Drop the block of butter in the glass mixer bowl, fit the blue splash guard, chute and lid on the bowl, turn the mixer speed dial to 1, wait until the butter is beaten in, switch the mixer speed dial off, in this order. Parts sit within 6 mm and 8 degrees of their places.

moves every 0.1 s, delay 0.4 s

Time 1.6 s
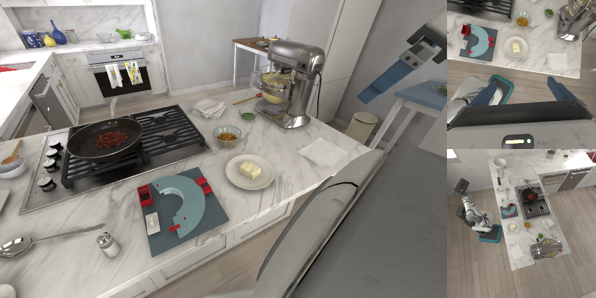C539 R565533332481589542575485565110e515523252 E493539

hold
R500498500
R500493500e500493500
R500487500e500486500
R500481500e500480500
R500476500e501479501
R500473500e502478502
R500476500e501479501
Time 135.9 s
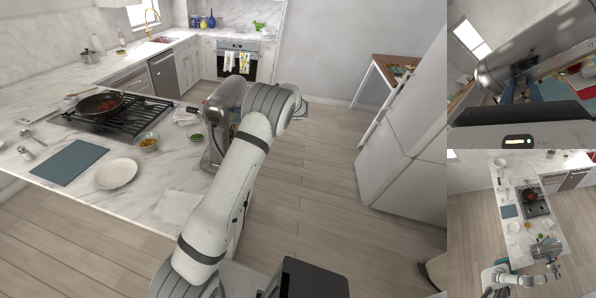C542 R513606424405516526530542586027e522556340 E430542

hold
hold
hold
hold
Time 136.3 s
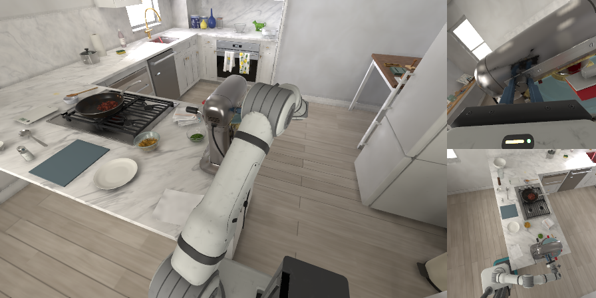C542 R513606424405516526530542586027e522556340 E430542

hold
hold
hold
hold
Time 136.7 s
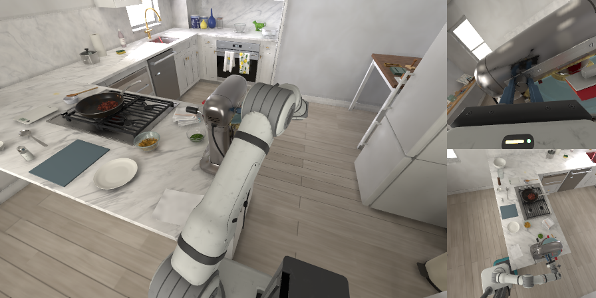C542 R513606424405516526530542586027e522556340 E430542

hold
hold
hold
hold
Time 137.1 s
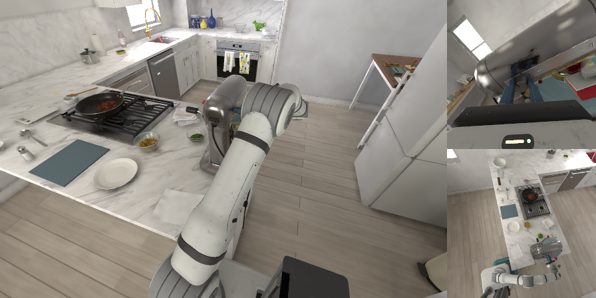C542 R513606424405516526530542586027e522556340 E430542

hold
hold
hold
hold
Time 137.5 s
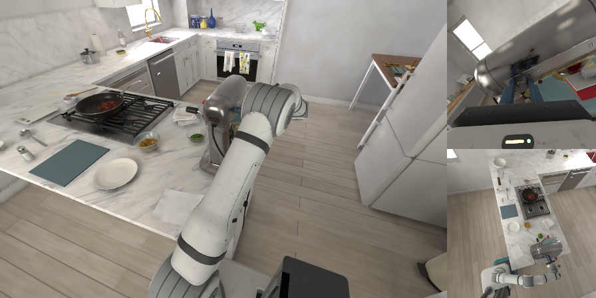C542 R513606424405516526530542586027e522556340 E430542

hold
hold
hold
hold
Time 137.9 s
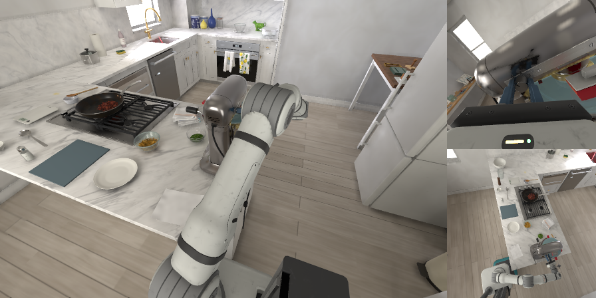C542 R513606424405516526530542586027e522556340 E430542

hold
hold
hold
hold
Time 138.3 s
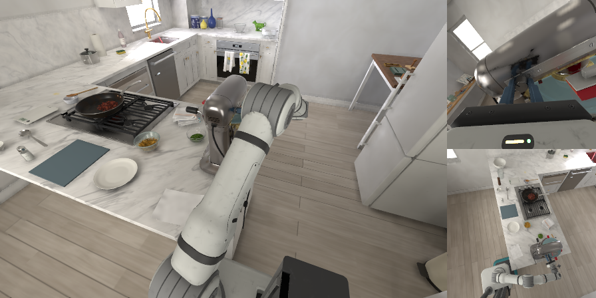C542 R513606424405516526530542586027e522556340 E430542

hold
hold
hold
hold
